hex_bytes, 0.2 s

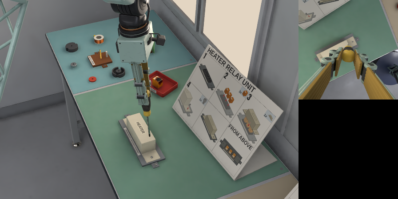R -18 931 1067, 11 99 -6, -20 -3 -98, 31. Base. Camera 1206, 0 67 75, 100 0 0

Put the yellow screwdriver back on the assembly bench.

7077067D97CD8E04DEFFB800800800
